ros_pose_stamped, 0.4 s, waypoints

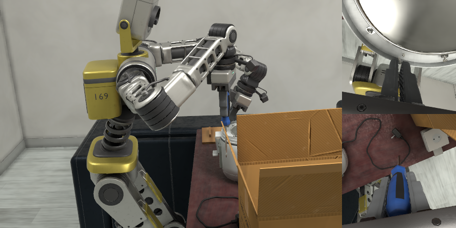R 298 -329 364, 0 0 -100, -33 -94 0, 24. L 346 -3 202, -50 0 -87, 1 -100 0, 5. Base. Camera 128 -1618 817, 1 94 -33, 100 -4 -7
right_pose: {position: {x: 0.2984, y: -0.3293, z: 0.3637}, orientation: {x: -0.986, y: 0.166, z: 0.000, w: 0.001}}
right_gripper: {position: 0.0239}
left_pose: {position: {x: 0.3461, y: -0.0027, z: 0.2016}, orientation: {x: 0.966, y: 0.004, z: -0.257, w: 0.001}}
left_gripper: {position: 0.0048}
base: {forward: 0.0000, left: 0.0000, turn_left: 0.000}

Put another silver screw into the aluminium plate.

right_pose: {position: {x: 0.2983, y: -0.3293, z: 0.3638}, orientation: {x: -0.986, y: 0.166, z: 0.000, w: 0.001}}
right_gripper: {position: 0.0000}
left_pose: {position: {x: 0.3481, y: -0.0022, z: 0.2342}, orientation: {x: 0.966, y: 0.004, z: -0.257, w: 0.001}}
left_gripper: {position: 0.0057}
